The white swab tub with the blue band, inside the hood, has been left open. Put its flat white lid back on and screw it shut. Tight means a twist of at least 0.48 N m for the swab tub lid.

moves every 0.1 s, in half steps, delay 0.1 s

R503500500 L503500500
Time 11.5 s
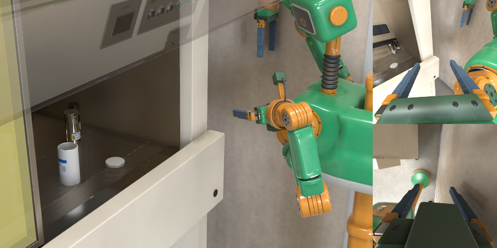C523 R564640734500600501551499586080e592607700 L540640611470528591594495533080e571673554

L495500503499498499500
L483502507496494496500
L462508509490490493500
L439512515487484491500
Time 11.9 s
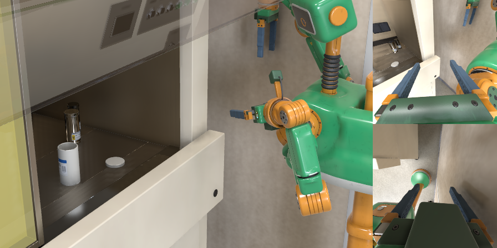C523 R564640734500600501551499586080e592607699 L536641612467533589593494537080e570670553

L419516519484478488500
L405520522479472487500
L402526523479470487500
L401530524482470490500
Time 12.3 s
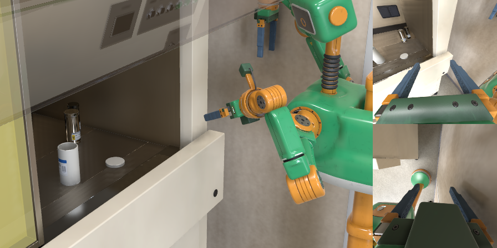C523 R564640734500600501551499586080e592607699 L519645615459546578586491550080e566662551

L401532524484468491500e441460509
L402534525485468492500e432468517
L404536527488466495500e432476522
L405540528490466496500
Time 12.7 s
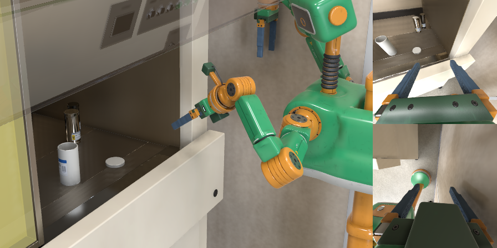C523 R564640734500600501551499586080e592606699 L497653621448559562572491568080e553652553

L408540528492464500500
L410542529493462502500
L413544532495462503500
L414548533495462506500
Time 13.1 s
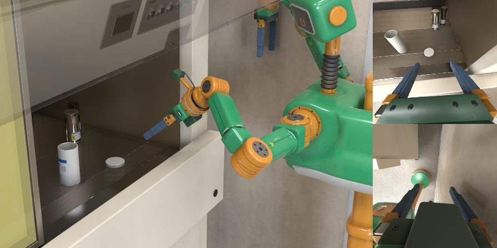C523 R564640734500600501551499586080e592606699 L477662627436564544553495585080e537650560

L423548533498462509500
L430546531498464511500
L445538526499470510500
L466526518499478507500
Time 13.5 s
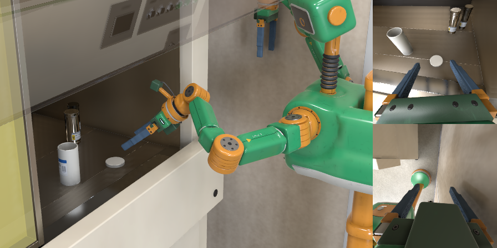C523 R564640734500600501551499586080e592606699 L460673635425561524530499595080e524654574

L484514509500486506500
L495504503
hold
hold
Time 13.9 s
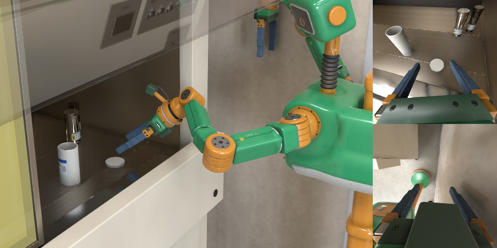C523 R564640734500600501551499586080e592606699 L457675636421559518522500598080e520656580

hold
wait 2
L506498500
hold
hold
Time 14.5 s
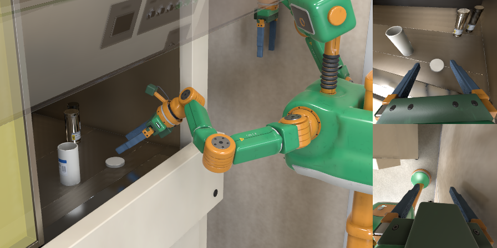C523 R564640734500600501551499586080e592606699 L457675636421559518522500598080e520656579

hold
L495508503499500501488
L486518506
L477534511500500500500
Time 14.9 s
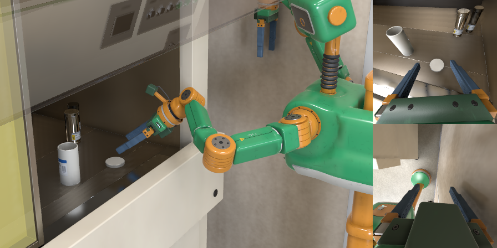C523 R564640734500600501551499586080e592606699 L456676637421559518522500598076e520657580

L474546514e495510512
L477548511
L486538506
L495526503
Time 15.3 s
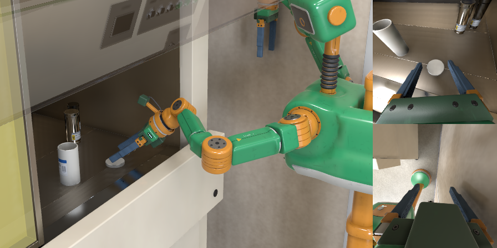C523 R564640734500600501551499586080e592606699 L450686639421559518522500598068e519660583

L499516501
L500508500
hold
hold
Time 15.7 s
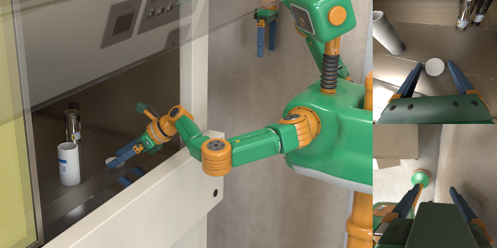C523 R564640734500600501551499586080e592606699 L449689640421559518522500598068e519660583

L503498500500500500474
L503500500
hold
hold
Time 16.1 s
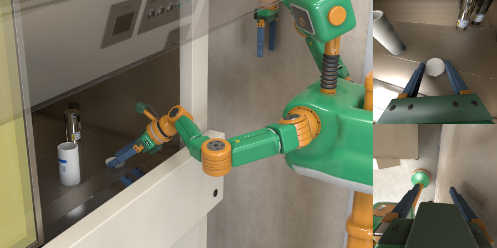C523 R564640734500600501551499586080e592606699 L449689640421559518522500598052e519660583

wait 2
L503498500
L501488499500498500500
L501472499
L500448494500494500500
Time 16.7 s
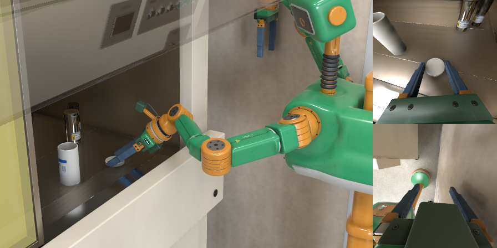C523 R564640734500600501551499586080e592606699 L449687639421559517521500598052e518660583

L495426490500492500500
L485414484500490500500
L474412475500488503500
L464422462500488503500
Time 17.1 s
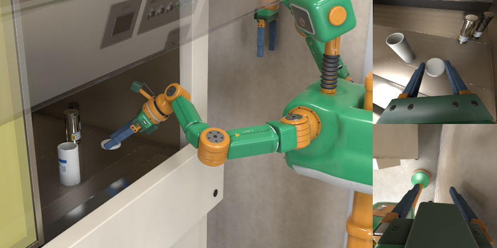C523 R564640734500600501551499586080e592606699 L446672636421560512515500599052e517655586

L455434454500488503500
L450452450500490503500
L452468452500492503500
L465484464500494503500
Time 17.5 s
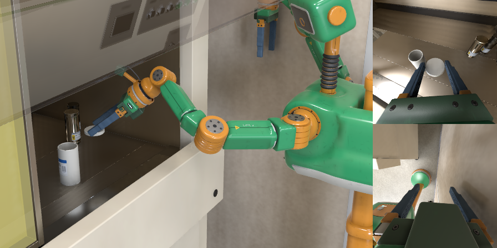C523 R564640734500600501551499586080e592606699 L436660627420560506507500600052e516649590

L480494480500494503500
L492496491
R504502501
hold
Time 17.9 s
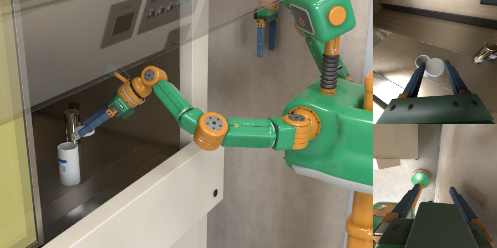C523 R564640734500600501551499586080e592606699 L432658623419559504504500600052e516648592

hold
L492500491
L479502479
L467506468
L461512460
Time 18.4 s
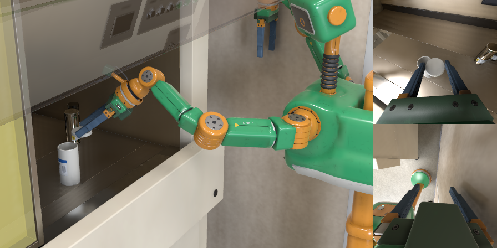C523 R564640734500600501551499586080e592606699 L430658620419559504504500600052e515647592

L467520465
L477524474
L489518488
L500508497499502501500
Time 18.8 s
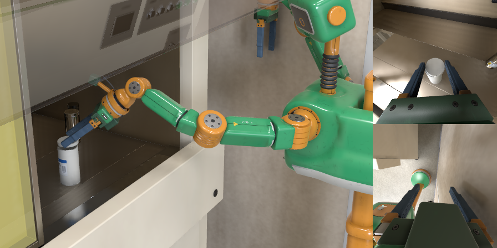C523 R564640734500600501551499586080e592606699 L422663613419559504504500600052e515647594

L504502501500510500500
L504504501503520500500
L504506501501528499500
L501508501500530500500
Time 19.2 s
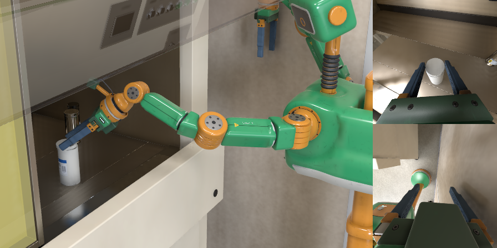C523 R564640734500600501551499586080e592606699 L422663613419558509512500599052e515648593

L499508501500528500500
L499508504500524500500
L499508504500514500500
L499508501501506499500
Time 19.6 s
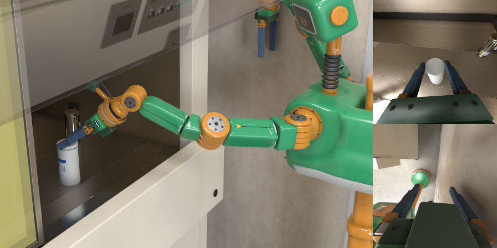C523 R564640734500600501551499586080e592607699 L422663613423558525531500595052e516647592

hold
hold
L501504501500500497523
L503504500
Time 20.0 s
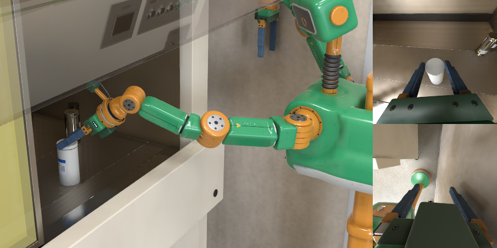C523 R564640734500600501551499586080e592607699 L422663613423558527534500594052e515647592

L500510500503500503500
L503516500505502510500
L500530500505502518500
L496544502507502525500
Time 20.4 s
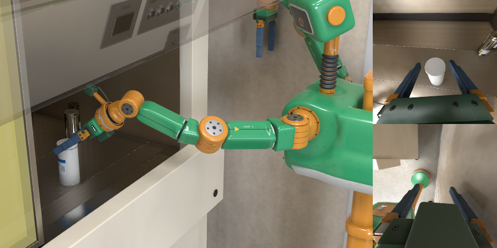C523 R563640734500600501551499586080e592606699 L421666613422556528534500594075e516650589

L495552503509504526500
L493550505510504525500
L497534503508502518500
L501518501505502510500
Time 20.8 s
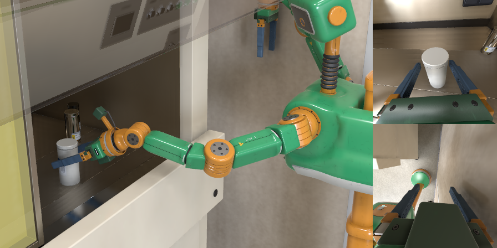C523 R564640734500600501551499586080e592606699 L419677614414539533536500593075e520661580

L504506501
hold
hold
L504498501500500500464
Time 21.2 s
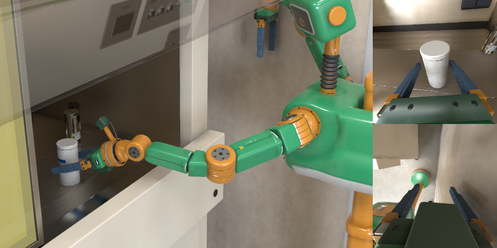C523 R564640734500600501551499586080e592606699 L419679614413534535537500593075e521663579

hold
hold
hold
hold
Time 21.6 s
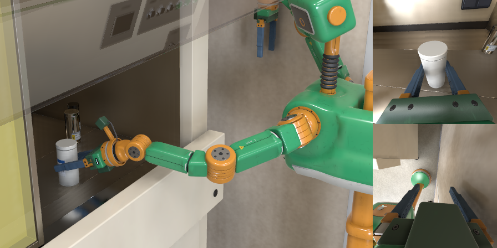C523 R564640734500600501551499586080e592606699 L419679614413535535537500593048e521663579

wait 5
L503498503
hold
hold
hold
L507494501
L509490502499502501500
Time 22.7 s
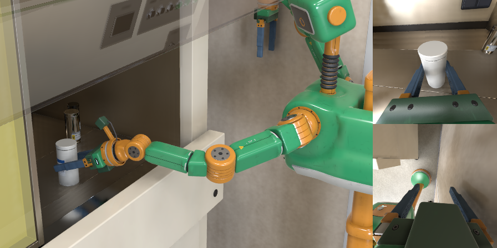C523 R564640734500600501551499586080e592606699 L419679614413535535537500593048e521663579

L520484505499506501500
L535476509500512500500
L557470514500522500500
L579466520500530500500
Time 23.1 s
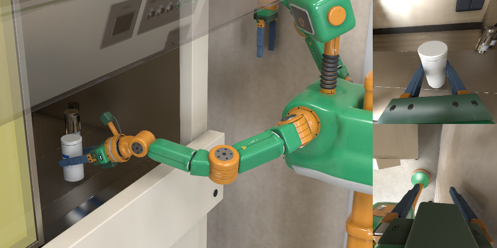C523 R564640734500600501551499586080e592606699 L425675616416534542545500589048e524661573

L602466527500540500500
L617466532500546500500
L625468534500548500500
L628470537500550500500
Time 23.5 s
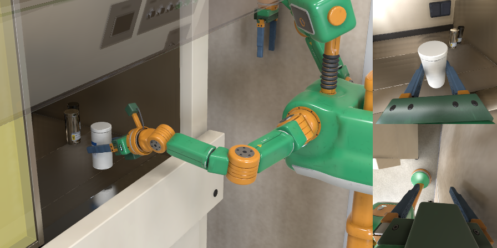C523 R564640734500600501551499586080e592606699 L445669620429535562566501575048e533656564

L628470537501550499500
L625472534501550499500
L627476535503550500500
L627480535503548500500e532496485
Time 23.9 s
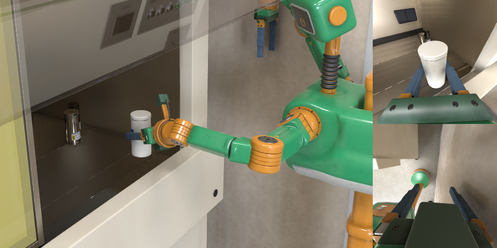C523 R564640734500600501551499586080e592606699 L471664627454535582587500549048e544646557

R500502497 L625484537501546499500e526502489
R493504493 L627488541500546500500
R482506487 L624492547500544500500
R476508482499498501500e477508487 L620494551501542499500
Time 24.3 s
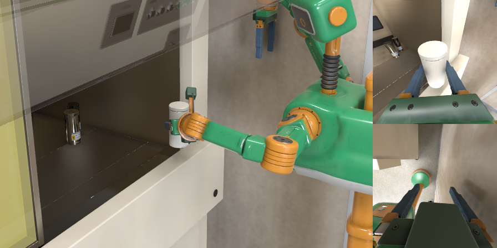C523 R562641732500600501551499586080e591607699 L497661636482535592598501519048e551645554

R470512479499490501500e471510485 L615494557501540499500
R468512476499478501500e474510487 L608496565501538499500
R470510479499458501500e481508491 L599498572500534500500
R478508483499438501500 L590500580500530500500
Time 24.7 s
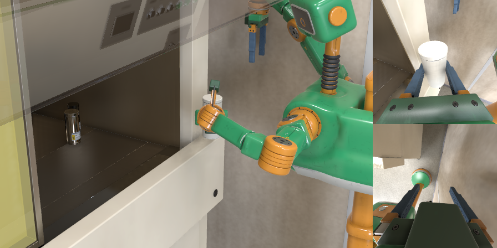C523 R555643727500600500539500592080e586609696 L520660649508535593600500492048e550645554

R485506490500424500500 L579502586500526500500
R491504492500414500500 L570502592501520499500
R498504496499410501500 L561500600501512499500e399554592
R501502499499408501500e496502499 L555498603503508500500
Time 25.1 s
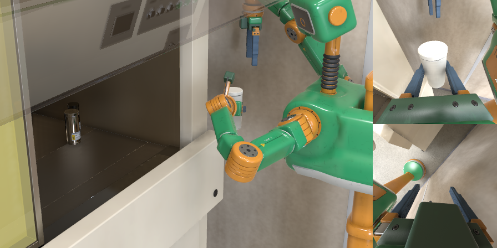C523 R551644725500600501482500598080e584610695 L535661668524535590597499475048e533654563

R504500501499408501500 L551500605
R504500501499408501500 L547504609
R506500500499408501500 L540506611501496501500
R506500500500408500500e496504499 L535508614503494500500
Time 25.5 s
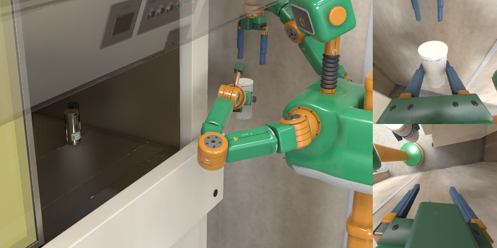C523 R551644725500600500424500565080e584610695 L546662691527535590596500471048e516659588

R504500498500418500500 L531508616501492499500
R501500499500432500500 L525510613501490499500
R501500499499452501500 L520510601501490501500
R503502497499470501500 L516508587501490501500
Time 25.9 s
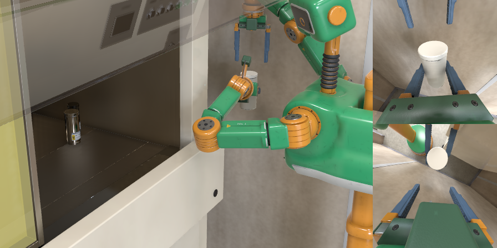C523 R551644725500600500401500511080e584610695 L552664718522535591597500477048e516660621

R505502497500486500500 L509506565503492500500
R504500496 L505504545503494500500
L504502522
hold
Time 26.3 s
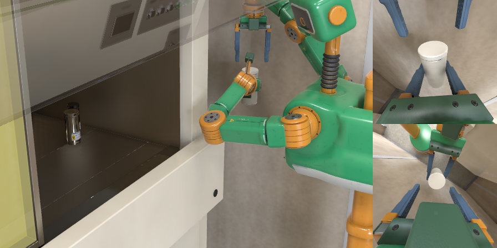C523 R552644725500600500400500504080e584609695 L553665729518535592598500481048e520661629

L501500499
hold
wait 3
R504500496 L500500494
R505500494
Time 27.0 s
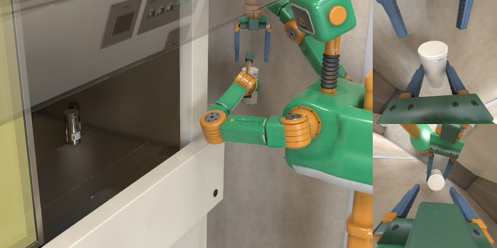C523 R552644725500600500400500505080e584610695 L553666729518534592598500481048e520661630

hold
hold
hold
R497512495501494501488
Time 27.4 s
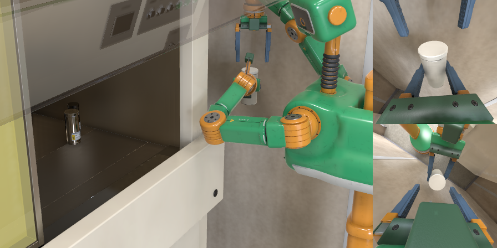C523 R552644725500600500400500505080e585609694 L553666729518534592598500481048e520661630

R492522491501490501500e487504478
R494530489500488500500e483508474
R495534490500486500500
R497528495
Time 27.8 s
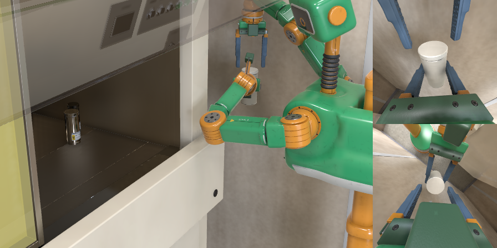C523 R551649724500600500400500497068e583610690 L553666729518534592598500481048e520661630

R500514497
R503506497
hold
hold
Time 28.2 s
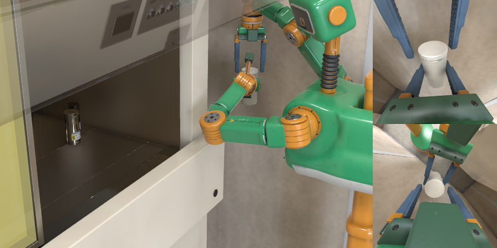C523 R550653724500600500400500495068e582610687 L553666729518534592598500481048e520661630

R501498499501498501474
hold
R503500497500500500500
hold
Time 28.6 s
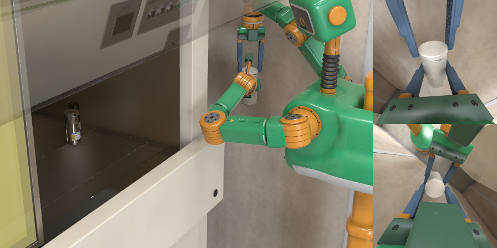C523 R550652724500600500400500494052e582610687 L553666729518534592598500481048e520661630

hold
hold
R501500499500520500500
R501500499500542500500e499502504
R501502499500570500500
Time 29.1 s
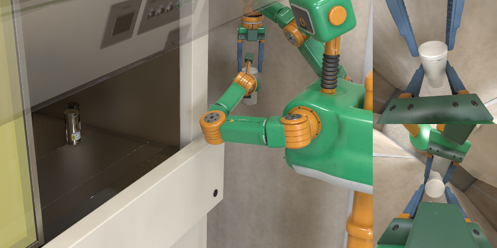C523 R550652724500600500400500509052e582610687 L553666729518535592598500481048e520661630

R503500497500592500500e500500503
R501500496500602500500
R501500496500602500500e499502504
R501502499500594500500e502500507
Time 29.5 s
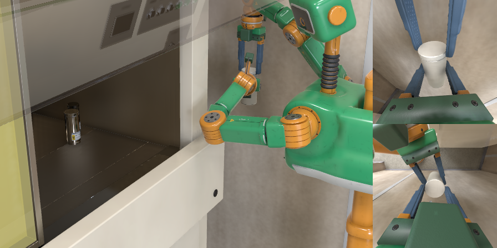C523 R550653724500600500424499565052e582610686 L553666729518535592598500481048e520661630

R501500499500586500500
R501500499500570500500e499500504
R500500497500556500500
R501500499499544501500
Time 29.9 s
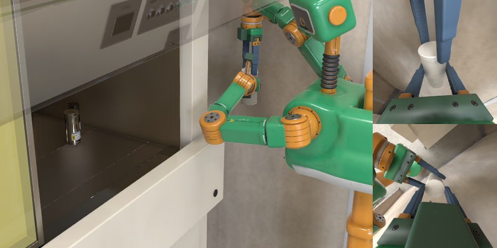C523 R550653724500600500475500597052e582610687 L553666729519535592598499480048e520661630

R501500499499534501500e500500506
R501500499501526501500
R503500497500492500500 L501500499500498500500
hold
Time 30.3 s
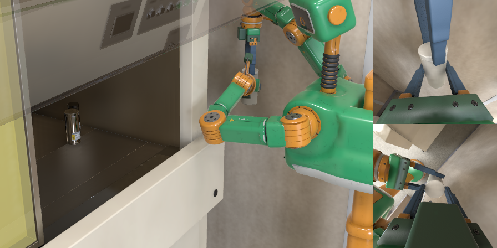C523 R550653724500600500485500599052e582609687 L553666729520534592598499479048e520661630

hold
hold
hold
R503500497500506500500
R503500497500516500500
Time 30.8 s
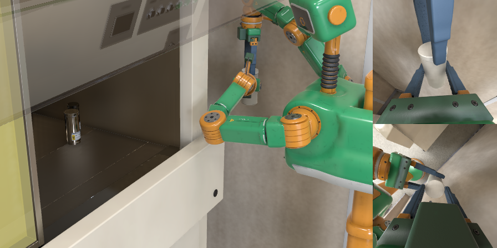C523 R550653724500600500484500599052e583609687 L553666729519535592598499480048e520661630

R503500497501522499500
R503500497500524500500
R501500499500524500500
R503500497500522500500
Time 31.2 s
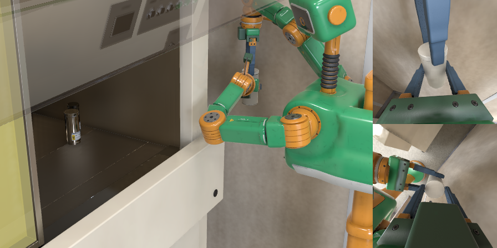C523 R550653723500600500496500600053e582610686 L554666728523534591597499476048e520661629

L499498499500492500500
R503500497500510500500
hold
L499500499500492500500
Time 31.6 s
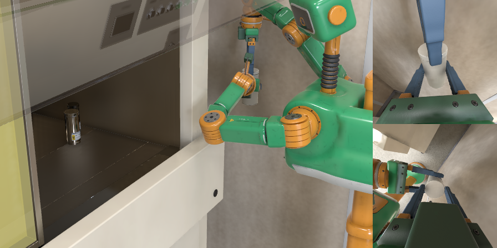C523 R550653723500600500502500600052e582610686 L554666728522535591597499477048e520661629

hold
hold
R504498498500500500520 L499498499
R504494498500496500500
